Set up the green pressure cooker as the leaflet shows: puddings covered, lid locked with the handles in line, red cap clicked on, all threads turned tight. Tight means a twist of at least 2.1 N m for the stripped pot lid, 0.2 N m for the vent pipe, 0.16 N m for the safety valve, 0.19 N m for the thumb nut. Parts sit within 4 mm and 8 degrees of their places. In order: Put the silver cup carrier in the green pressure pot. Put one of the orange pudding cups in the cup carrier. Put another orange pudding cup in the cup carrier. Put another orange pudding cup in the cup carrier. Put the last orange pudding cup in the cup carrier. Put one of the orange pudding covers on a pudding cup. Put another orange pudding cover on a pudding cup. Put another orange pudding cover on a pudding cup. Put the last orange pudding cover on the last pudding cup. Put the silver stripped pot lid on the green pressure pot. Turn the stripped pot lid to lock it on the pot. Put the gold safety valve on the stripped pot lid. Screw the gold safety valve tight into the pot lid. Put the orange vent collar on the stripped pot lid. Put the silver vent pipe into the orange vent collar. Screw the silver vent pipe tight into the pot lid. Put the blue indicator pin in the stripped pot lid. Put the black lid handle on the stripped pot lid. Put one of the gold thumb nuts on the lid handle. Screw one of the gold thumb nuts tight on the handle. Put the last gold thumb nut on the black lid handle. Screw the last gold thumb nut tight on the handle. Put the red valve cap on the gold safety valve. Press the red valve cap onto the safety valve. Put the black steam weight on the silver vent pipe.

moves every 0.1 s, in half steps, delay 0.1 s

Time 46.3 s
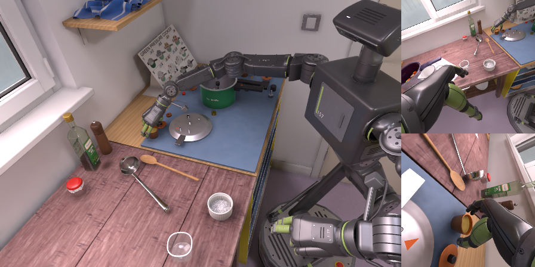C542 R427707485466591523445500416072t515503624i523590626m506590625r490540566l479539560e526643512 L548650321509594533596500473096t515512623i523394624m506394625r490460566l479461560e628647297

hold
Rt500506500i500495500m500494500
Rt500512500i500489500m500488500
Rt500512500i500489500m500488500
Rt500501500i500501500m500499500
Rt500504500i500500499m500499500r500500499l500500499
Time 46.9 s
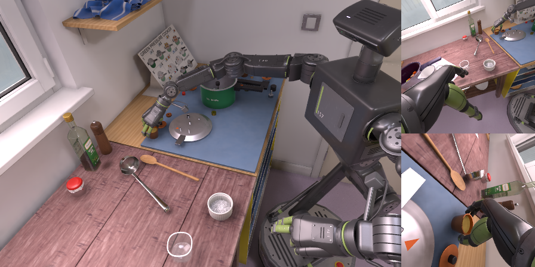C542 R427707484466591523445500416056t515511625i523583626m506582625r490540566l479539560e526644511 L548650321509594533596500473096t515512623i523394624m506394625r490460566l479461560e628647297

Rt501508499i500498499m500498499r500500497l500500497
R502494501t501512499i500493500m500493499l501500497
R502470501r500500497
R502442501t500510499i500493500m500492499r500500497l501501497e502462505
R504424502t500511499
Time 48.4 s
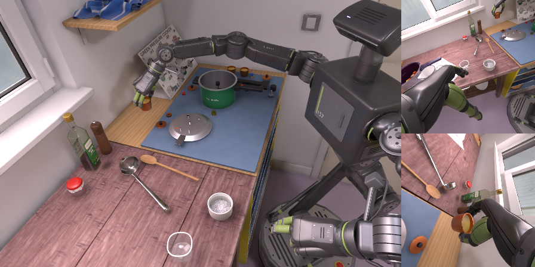C542 R427664484466591523445500416048t515516624i524579625m506578625r490542557l478541551e528622513 L548650321509594533596500473096t515512623i523394624m506394625r490460566l479461560e628647297

hold
B500500499
B496500492
B489499477
B482498461
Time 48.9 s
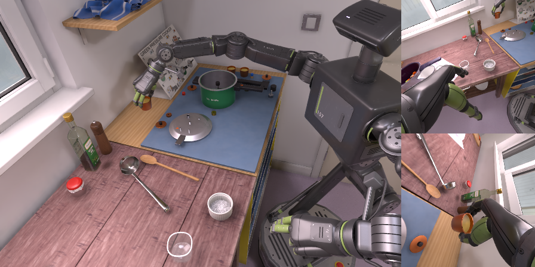C542 R428665486466591523445500417048t515516624i524579625m506578625r490542556l478542551e529622513 L547650322510594533596500472096t515512623i523394624m506394625r490460566l479461560e628647297

B475498448
B471498439
B468498433
B468498432
B470498436
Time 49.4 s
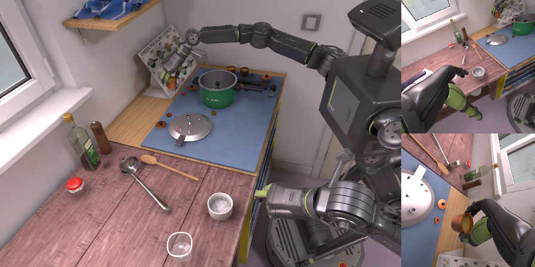C542 R457664529471591529429500430048t515516624i524579625m506578625r490542556l478542551e561622535 L541650344516594530589500453096t515512623i523394624m506394625r490460566l479461560e614647303

B474498443
B479498454
B486499469
Rt502512499i499494499r500501499 B493500485
hold
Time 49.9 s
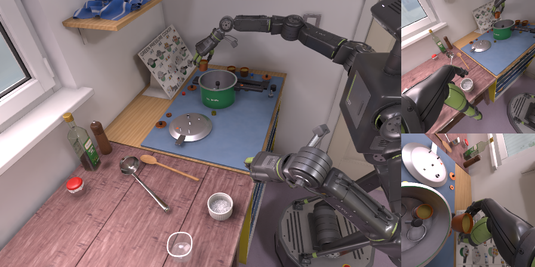C542 R492664563477591534417500445048t515516624i524579625m506578625r490542556l478542551e594623548 L538650365521594526578500437096t515512623i523394624m506394625r490460566l479461560e601648311

hold
hold
hold
Rt500511499
hold
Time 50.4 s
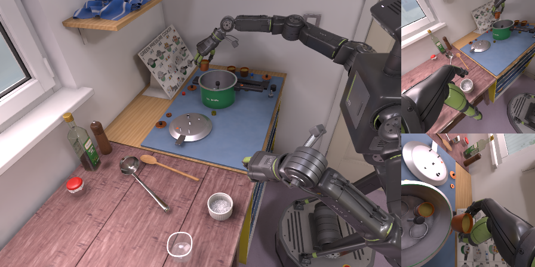C542 R491665563478591534416500445048t516515625i524579625m506578625r490543556l478542551e595622548 L536650365522594527577500437096t515512623i523394624m506394625r490460566l479461560e601647311

hold
hold
hold
R517488502500510500500
R536484504500520500500
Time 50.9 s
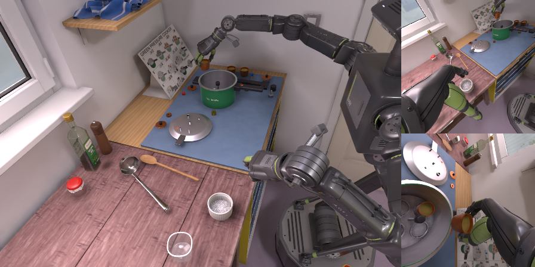C542 R492664563478591534416500445048t516515625i524578625m506577625r490543556l478542551e596623548 L537650365522594527577500437096t515512623i523394624m506394625r490460566l479461560e601647311

R548502506499528502500
R548528506497530501500t499511498i499496500m500495499
R536540504498522499500
R520540501498512499500
R507526499
